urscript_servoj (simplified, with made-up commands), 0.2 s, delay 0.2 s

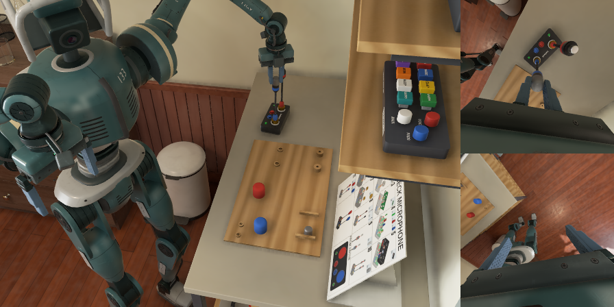R joints -8 131 41 110 -41 98 -138, 320 -266 533, 0 0 -100, 0 -100 0, 110. L joints 23 120 -61 102 -64 54 -63, 233 602 231, 0 1 -100, 70 72 1, 24. Torso joints 498. Base. Camera 931 -518 1152, -46 55 -69, 80 59 -6
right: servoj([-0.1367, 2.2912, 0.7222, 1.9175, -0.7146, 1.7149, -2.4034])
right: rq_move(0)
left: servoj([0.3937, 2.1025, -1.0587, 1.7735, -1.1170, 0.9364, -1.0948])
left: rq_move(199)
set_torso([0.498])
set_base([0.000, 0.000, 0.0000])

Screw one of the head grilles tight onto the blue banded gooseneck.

right: servoj([-0.1388, 2.2954, 0.7237, 1.9147, -0.7128, 1.7144, -2.4033])
left: servoj([0.4591, 2.0752, -1.0897, 1.7738, -1.1670, 0.9658, -1.5358])
left: rq_move(219)
set_base([0.000, 0.000, -0.0003])
